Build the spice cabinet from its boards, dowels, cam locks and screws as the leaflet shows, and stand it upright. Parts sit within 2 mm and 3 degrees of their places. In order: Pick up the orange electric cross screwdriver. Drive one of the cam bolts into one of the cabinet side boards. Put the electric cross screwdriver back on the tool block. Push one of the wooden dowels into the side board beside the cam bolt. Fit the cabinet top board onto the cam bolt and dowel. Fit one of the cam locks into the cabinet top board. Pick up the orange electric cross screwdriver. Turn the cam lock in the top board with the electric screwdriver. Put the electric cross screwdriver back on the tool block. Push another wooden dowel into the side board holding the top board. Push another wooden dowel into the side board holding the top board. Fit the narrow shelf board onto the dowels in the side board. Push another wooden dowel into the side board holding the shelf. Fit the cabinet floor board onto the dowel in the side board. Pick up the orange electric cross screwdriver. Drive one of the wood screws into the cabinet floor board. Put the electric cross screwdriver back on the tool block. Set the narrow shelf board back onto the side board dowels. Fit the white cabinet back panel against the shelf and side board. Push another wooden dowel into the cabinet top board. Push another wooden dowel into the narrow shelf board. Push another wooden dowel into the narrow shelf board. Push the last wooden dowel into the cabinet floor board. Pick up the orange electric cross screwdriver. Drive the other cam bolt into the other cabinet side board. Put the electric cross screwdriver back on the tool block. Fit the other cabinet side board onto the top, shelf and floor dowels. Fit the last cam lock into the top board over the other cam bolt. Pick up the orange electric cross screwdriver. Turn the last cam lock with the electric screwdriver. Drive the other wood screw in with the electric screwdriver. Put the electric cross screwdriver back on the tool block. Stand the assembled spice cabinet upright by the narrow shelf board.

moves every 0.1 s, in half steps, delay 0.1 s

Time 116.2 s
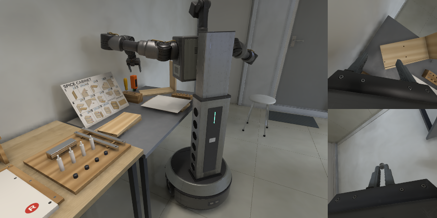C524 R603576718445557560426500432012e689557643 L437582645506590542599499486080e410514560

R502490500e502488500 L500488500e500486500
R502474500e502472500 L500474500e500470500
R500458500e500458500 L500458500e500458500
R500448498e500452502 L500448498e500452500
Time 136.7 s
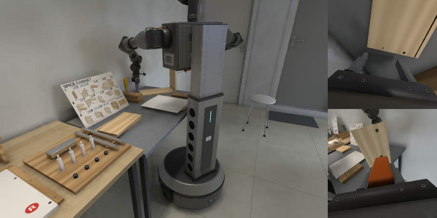C524 R564588689409530473471499596042e660523664 L435628650500600500529500404080e431522600

R500610498492502523500
R498610498494502523500
R498606498494500523500
R496600498492500521500
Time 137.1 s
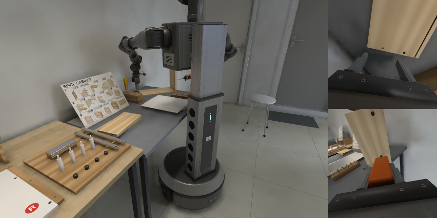C524 R565608690405516472471500596042e649548663 L435628650500600500529500404080e431522600

R485568493493502513500
R471528488
R473502492
L500500498
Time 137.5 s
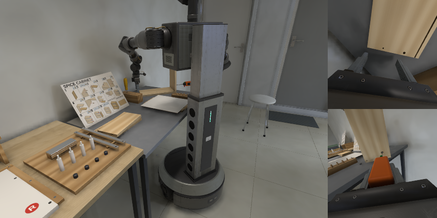C524 R563625689404504472472500596042e637568656 L435628650500600500529500404080e431522600

hold
hold
R498498498500500502500 L504528502500502498500
L508552501
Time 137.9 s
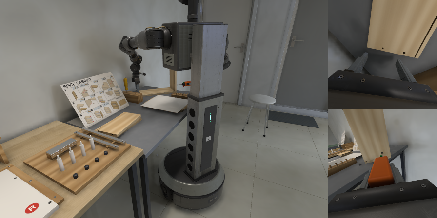C524 R561625688404504472472500596042e637568656 L436628650500600500528500404080e432522600

R488498495 L510544499
R477498494 L508516501
R475498490
R479498492
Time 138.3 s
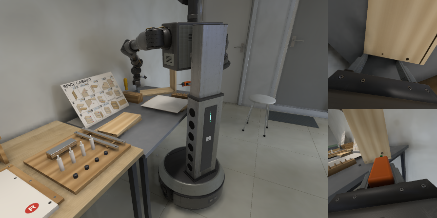C524 R559625688404503472472500596042e636568657 L437635650501600500528499404080e435528601

R484496495
R484496495
R484498495
R484498495
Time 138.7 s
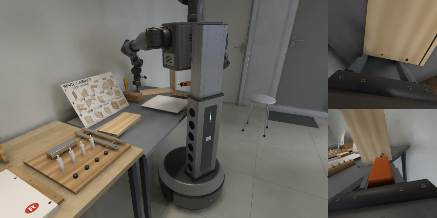C524 R555625686404503472472500596042e635568658 L437635650500600500528500404080e435528601

R490498495
hold
hold
hold
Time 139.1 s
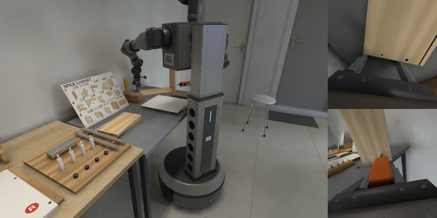C524 R553625686404503472472500596042e635568658 L437635650500600500528500404080e435528601

hold
hold
hold
hold
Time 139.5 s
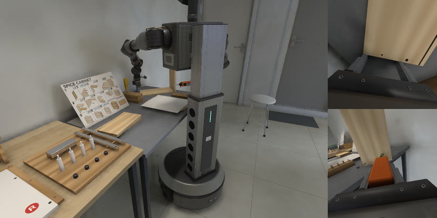C524 R553625686404503472472500596042e635568658 L437635650500600500528500404080e435528601

hold
hold
hold
hold
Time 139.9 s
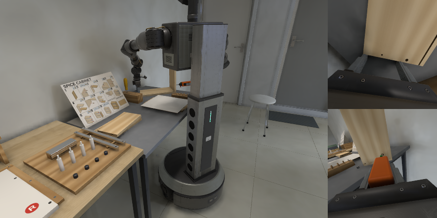C524 R553625686404503472472500596042e635568658 L437635650500600500528500404080e435528601

hold
hold
hold
hold
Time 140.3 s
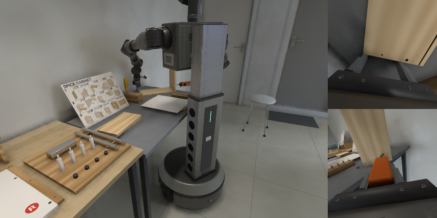C524 R553625686404503472472500596042e635568658 L437635650500600500528500404080e435528601

hold
hold
hold
hold
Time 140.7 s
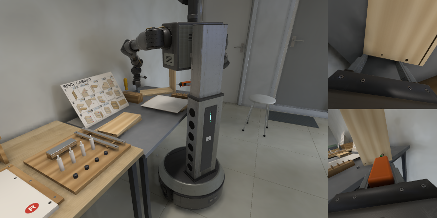C524 R553625686404503472472500596042e635568658 L437635650500600500528500404080e435528601

hold
hold
hold
hold
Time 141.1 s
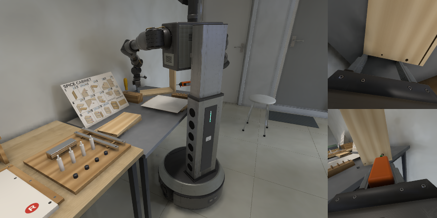C524 R553625686404503472472500596042e635568658 L437635650500600500528500404080e435528601

hold
hold
hold
hold
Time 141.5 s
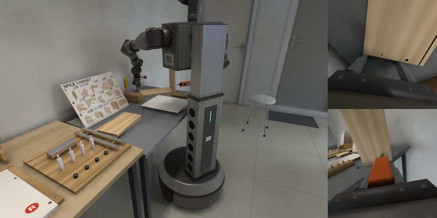C524 R553625686404503472472500596042e635568658 L437635650500600500528500404080e435528601

hold
hold
hold
hold
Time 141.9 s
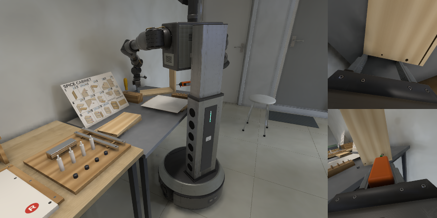C524 R553625686404503472472500596042e635568658 L437635650500600500528500404080e435528601

hold
hold
hold
hold
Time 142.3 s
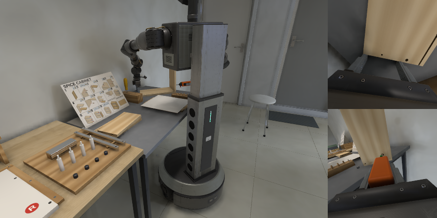C524 R553625686404503472472500596042e635568658 L437635650500600500528500404080e435528601

hold
hold
hold
hold
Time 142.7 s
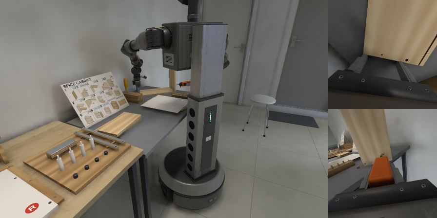C524 R553625686404503472472500596042e635568658 L437635650500600500528500404080e435528601

hold
L506500502
hold
hold
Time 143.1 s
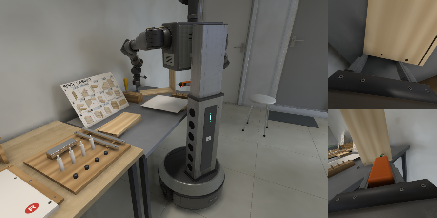C524 R553625686404503472472500596042e635568658 L437635650500600500528500404080e435528601

hold
hold
hold
hold
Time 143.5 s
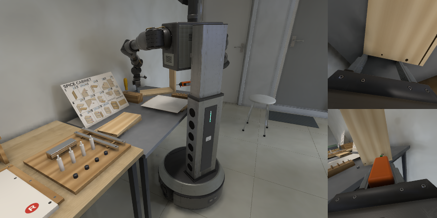C524 R553625686404503472472500596042e635568658 L437635650500600500528500404080e435528601

hold
hold
hold
hold
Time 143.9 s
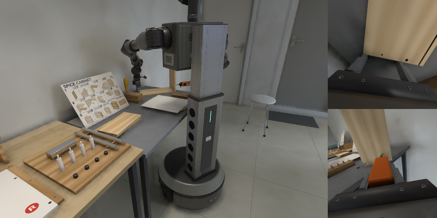C524 R553625686404503472472500596042e635568658 L437635650500600500528500404080e435528601

hold
hold
hold
hold
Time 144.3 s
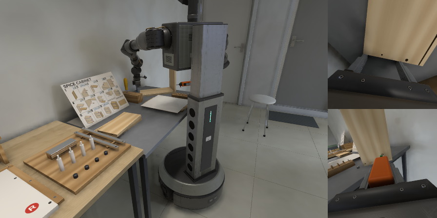C524 R553625686404503472472500596042e635568658 L437635650500600500528500404080e435528601

hold
hold
hold
hold
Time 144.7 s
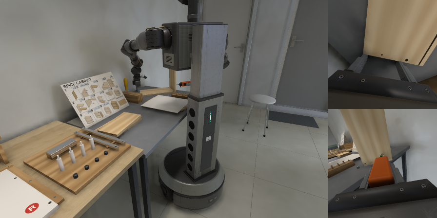C524 R553625686404503472472500596042e635568658 L437635650500600500528500404080e435528601

hold
hold
hold
hold
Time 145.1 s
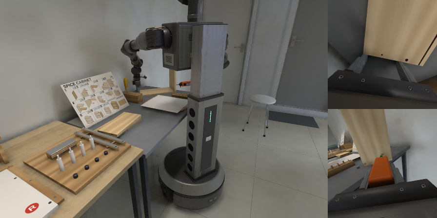C524 R553625686404503472472500596042e635568658 L437635650500600500528500404080e435528601

hold
hold
hold
R508498503
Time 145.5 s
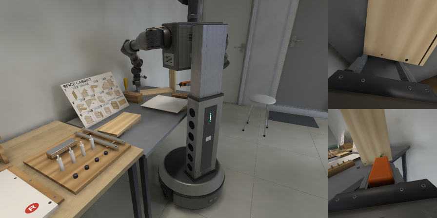C524 R553625686404503472472500596042e635568658 L437635650500600500528500404080e435528601

R523498506 L504498500
R541500511 L498488498
R549500514 L492474497
R551498514 L488454495
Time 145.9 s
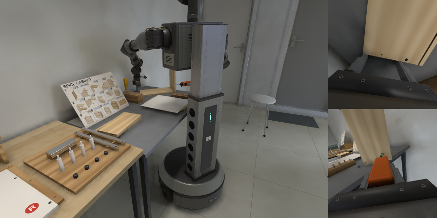C524 R557625687404503472472500596042e636568657 L437634650500600500528500404080e434527601

R543502515502502498500 L486446495
R513524515515506485500 L490460497
R483550515530512472500
R469564516537514463500
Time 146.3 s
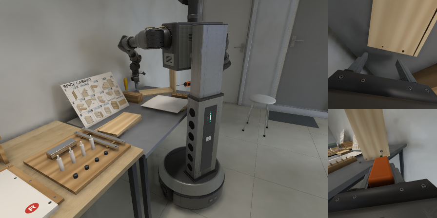C524 R565627690404508474473498596042e638567657 L435625650500600500528500404080e430520599

R471566514539512459500
R475564514539510455500
R477564516537508455500
R477564514535506455500
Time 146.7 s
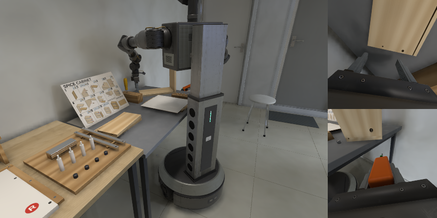C524 R558641693409540489478478595042e636556666 L435625650501600500528500404080e430520599

R475562514535504453500
R477562516535502453500e452484524
R479560516532500451500e445496518
R477560514530500452500
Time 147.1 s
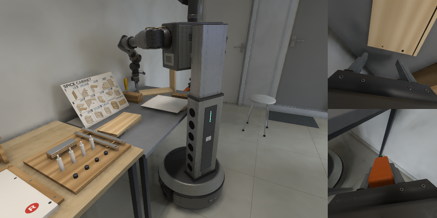C524 R554655697428569505471463588042e627551672 L435625650500600500528500404080e430520599

R479552514527498454500
R487532509516498471500
R494508504507500489500
hold
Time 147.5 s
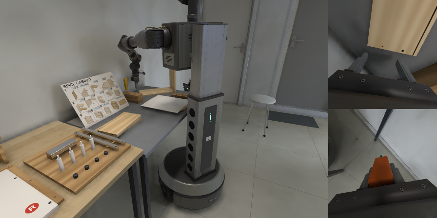C524 R550665699451585518458458581042e614551674 L434625650501600500528500404080e430520599

hold
R500498500
hold
R498476504492514505500 L491482485504488500500
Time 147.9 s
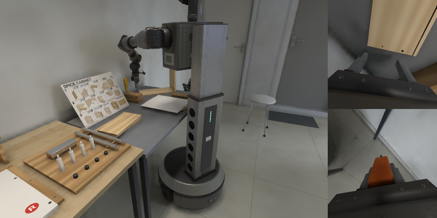C524 R550666700451585520458458580042e614552674 L435625650500600500528500404080e430520599

R499434512483540513500 L479446461510466501500
R500402520476558522500 L468416442516452499500
R500390520472564526500 L465406434518446497500
R500392520470564528500 L465408434518446495500
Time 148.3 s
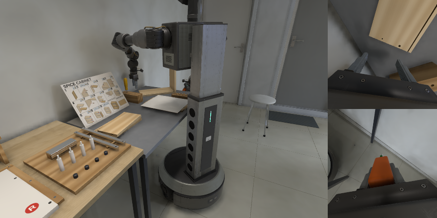C524 R550655702450583523482464592042e621546676 L431616643500600506546506411080e419513589

R498392522468562529500 L465410436518446495500
R498394524468560530500 L465412438517446493500
R500394522468560530500 L465412436515446491500
R500392522466560533500e548456492 L463410435517446489500
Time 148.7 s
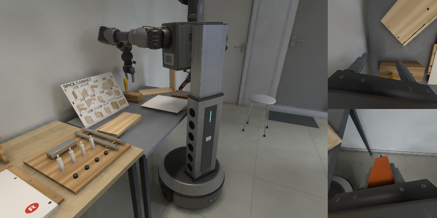C524 R550633707445579528530487594042e634537675 L424597630498598519576514437080e403503566

R500394522464558533500 L465410436517448487500
R498394522464558533500 L465410436517450485500
R498394522464556533500 L465410438517450485500e485472381
R500394522465554535500 L465410436517450483500e493478382
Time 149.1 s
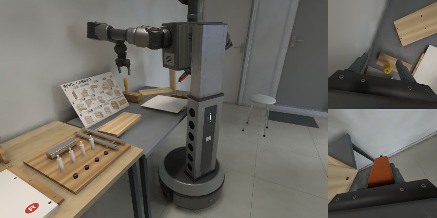C524 R550614711441574533563516576042e644528673 L417581619498596530594512468080e396497541

R500394522463554537500 L465410436519450481500e501488386
R500392520461554539500 L472430450515460485500
R498394520461554539500 L486464475507480491500
R500394524461552539500
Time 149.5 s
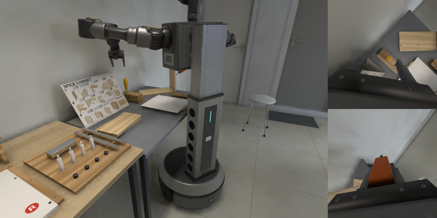C524 R550589716437567539578554533042e650521671 L409561605496591542600501506080e396494517

R500396526461550539500
R500394524459548541500e514468493
R500392522459548543500e512464495
R499412514469538534500
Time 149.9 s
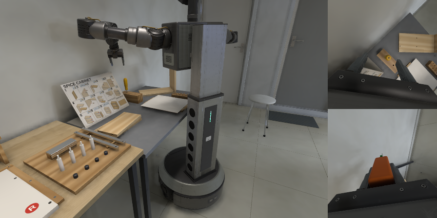C524 R550568721434561544563577488042e654515669 L409560605497591542600500508080e396494516

R498458504483518517500
hold
hold
hold
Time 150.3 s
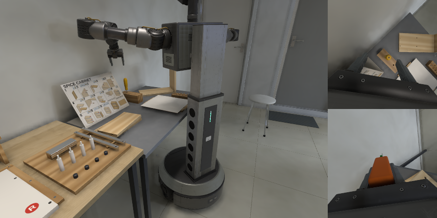C524 R549557722433557547547582467042e655512669 L409560604497591542600500508080e396494516

hold
L500500496
R500496496 L500500496
hold
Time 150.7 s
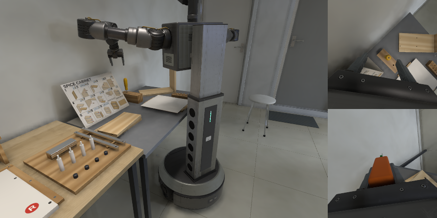C524 R549557723433557547547582467042e655512669 L409560604497591542600500508080e396494516

hold
hold
L500498498 B499500502
B497500510
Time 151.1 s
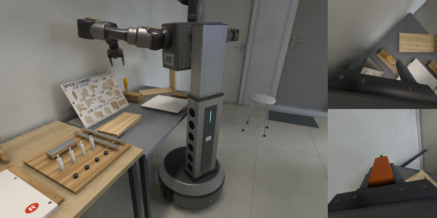C524 R549557722433557547547582467042e655512668 L409560604497591542600500508080e396494516

R502496498 B494500521
R500496496 B491500534
R498494496502500500500 L498500494 B488499544
R496496496 B485499554
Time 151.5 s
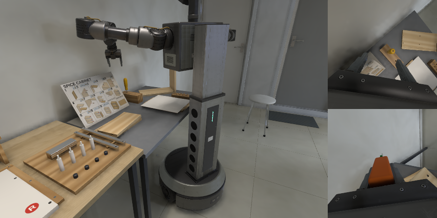C524 R538557719429557542549582470042e649512672 L407560591494591542599500515080e399494506

B483499561
L502498496 B481499569
R500496496 B479499574
L502498498500498500500 B478498579
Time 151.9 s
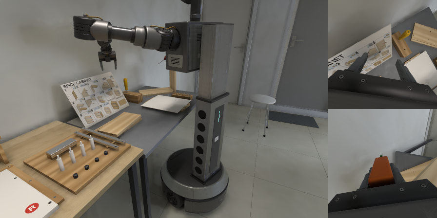C524 R509557707423557528554582480042e629512681 L404560556486591540594500534080e412494473

B477498581
B478498580
B478498578
B478498577
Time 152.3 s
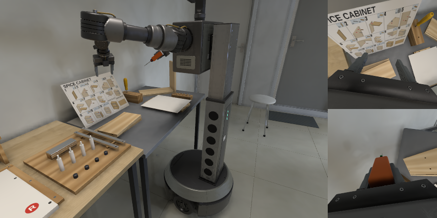C524 R477556684419557509557582494042e600512687 L411560512477591535583499556080e437494434

B480499570
B482499564
R502498502 B484499557
B486499548
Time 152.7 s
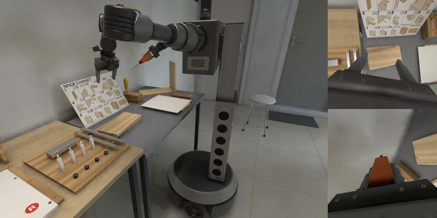C524 R455556658418557493557582505042e573512686 L425559477470591530570500571080e468494405

B489499538
R502500504 L500500502 B492499528
L498500502 B496500516
R502500504 L496500504498502500500
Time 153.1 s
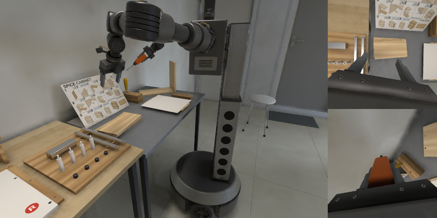C524 R446556644420557484556582511042e559512684 L435560461467591527562500578080e488494391

L498500504
L500500502500500500500
hold
hold
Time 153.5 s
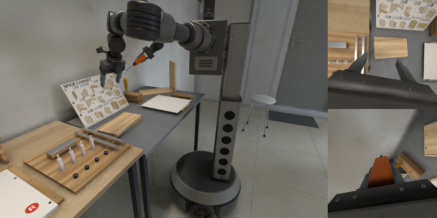C524 R446557644420557484556582511042e558512683 L435560461467591526562500578080e489494391

hold
hold
R500498502 L500500502
hold
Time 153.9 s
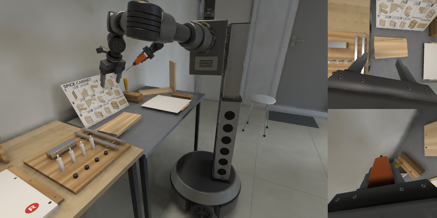C524 R446557644420557484556582511042e558512683 L435560461467591526562500578080e489494391

hold
R498506478526482494500
R495514458551462488500
R490518445563450483500
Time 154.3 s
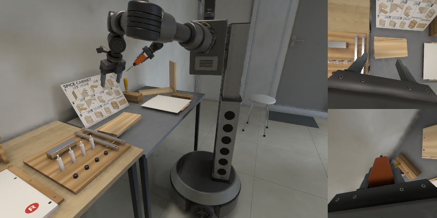C524 R446558642423561484557578525042e556511683 L435559461467591526562500578080e489494391

R490518445561448481500
R492516446559446481500
R494514448555442482500e417458458
R494514450551440482500e418456452
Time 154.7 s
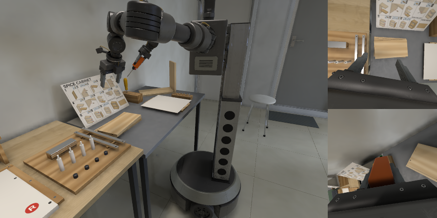C524 R444562631438577487546549574042e539505677 L435560461467591526562500578080e489494391

R494516450549438482500
R494516448545436481500
R494514448541434479500
R494514448536432477500
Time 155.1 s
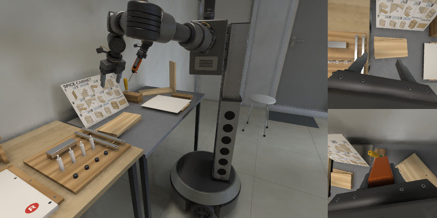C524 R442566620455589491509515598042e522497667 L435560461467591526562500578080e489494391

R494514448534430477500
R494514448530430478500
R494512448526428478500e437472417
R494512448522426476500e441466408
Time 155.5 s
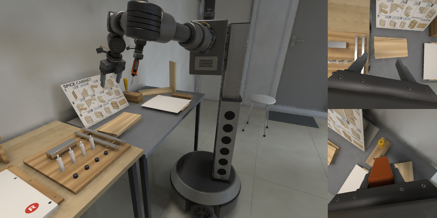C524 R441569610475597495460495592042e507492652 L435560461467591526562500578080e489494391

R494512450520424474500e444462398
R494512450516424475500e448472394
R496512452510430475500e454488397
R498522470505456484500
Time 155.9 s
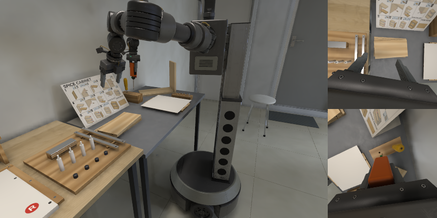C524 R439572599495600499418496557042e496485631 L435560461467591526562500578080e489494391

R499530490
R502524504
R502508504500500502500
hold
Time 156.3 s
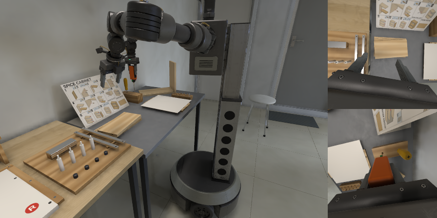C524 R439577597500600500411500546042e491488623 L435560461467591526562500578080e489494391

hold
hold
hold
R500498502
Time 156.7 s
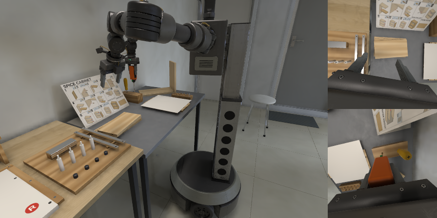C524 R439577596500600501411499545042e492488623 L435560460467591527562500578080e489494391

R498498502
hold
hold
hold
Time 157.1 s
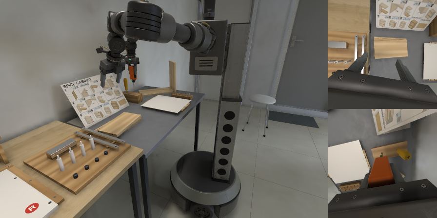C524 R439578597500600500411499545042e491488623 L435560461467591526562500578080e489494391

hold
R502512502500500498500
R504526502
R502538500
